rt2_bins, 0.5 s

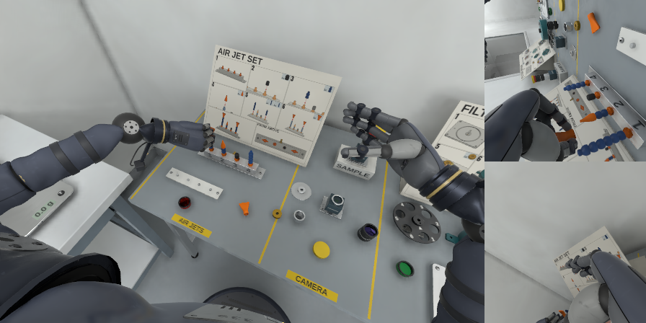R 429 -86 1225, 8 100 -3, 100 -8 -6, 96, tips 15 -12 123, 21 106 124, 4 106 125, -13 107 122, -28 104 102. L 531 243 999, 81 -16 -56, 21 98 4, 4, tips 15 -33 124, 16 -59 125, 6 -44 68, -10 -41 60, -21 -40 55. Base. Head 16 54. Camera 120 20 1500, 56 16 -81, 27 -96 0

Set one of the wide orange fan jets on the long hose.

0 128 128 128 128 128 128 0 128 128 128 128 128 128 128 128 128 128 128 128 128 128 128 148 139 133 112 84 137 254 128 128 128 128 128 128 128 128 128 128 128 128 128 128 128 128 128 128 128 128
